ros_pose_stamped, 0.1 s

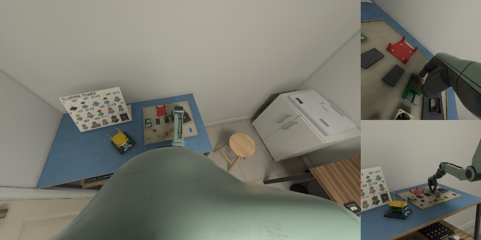R 690 -87 33, 2 -5 -100, 100 1 2, 5, tips 24 39 148, 25 71 150, 8 54 76, -13 51 67. Base. Camera 91 -13 913, 52 -11 -85, -20 -98 0
pose: {position: {x: 0.6897, y: -0.0872, z: 0.0327}, orientation: {x: 0.702, y: 0.712, z: -0.013, w: 0.024}}
gripper: {position: 0.0048}
thumb: {thumb_x: 0.0239, thumb_y: 0.0385, thumb_z: 0.1484}
index: {index_x: 0.0249, index_y: 0.0706, index_z: 0.1500}
middle: {middle_x: 0.0083, middle_y: 0.0543, middle_z: 0.0756}
ring: {ring_x: -0.0135, ring_y: 0.0513, ring_z: 0.0670}
base: {forward: 0.0000, left: 0.0000, turn_left: 0.000}

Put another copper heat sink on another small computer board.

pose: {position: {x: 0.6865, y: -0.0876, z: 0.0247}, orientation: {x: 0.702, y: 0.712, z: -0.013, w: 0.024}}
gripper: {position: 0.0000}
thumb: {thumb_x: 0.0229, thumb_y: 0.0684, thumb_z: 0.1373}
index: {index_x: 0.0263, index_y: 0.0421, index_z: 0.1374}
middle: {middle_x: 0.0083, middle_y: 0.0543, middle_z: 0.0755}
ring: {ring_x: -0.0134, ring_y: 0.0510, ring_z: 0.0677}
base: {forward: 0.0001, left: 0.0000, turn_left: 0.000}
